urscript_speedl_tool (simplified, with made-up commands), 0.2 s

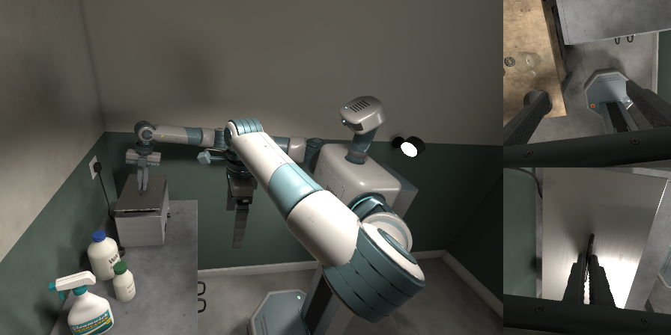R -402 674 885, -10 99 -11, 98 12 19, 7. L 9 468 494, 0 100 0, -19 0 98, 128. Camera 906, 6 50 86, 99 -12 0

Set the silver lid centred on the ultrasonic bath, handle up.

right: speedl(in_tool([-0.009, 0.004, 0.000, 0.00, 0.00, 0.00]), a=5)
right: rq_move(255)
left: speedl(in_tool([0.000, 0.000, 0.000, 0.00, 0.00, 0.00]), a=5)
left: rq_move(0)
